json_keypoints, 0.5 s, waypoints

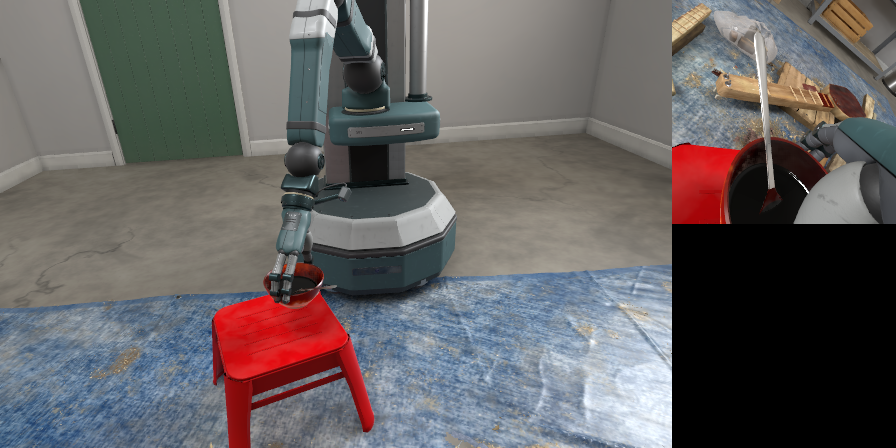R 595 -181 307, 0 1 -100, 94 -35 -1, 96, tips 15 -6 124, 22 121 114, 5 122 114. Camera 1315 -91 761, -90 -1 -43, 2 100 -7
{"arm": {"points": [595.3, -181.7, 427.4, 540.6, -160.5, 307.7, 649.1, -201.4, 307.1], "thumb": [14.6, -6.0, 124.2], "index": [21.7, 121.1, 114.3], "middle": [4.6, 121.7, 114.4]}}

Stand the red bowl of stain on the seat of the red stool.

{"arm": {"points": [598.9, -220.5, 399.1, 545.6, -197.1, 279.2, 651.8, -243.7, 279.0], "thumb": [15.6, 10.1, 127.1], "index": [20.2, 106.4, 120.3], "middle": [4.9, 118.7, 115.1]}}
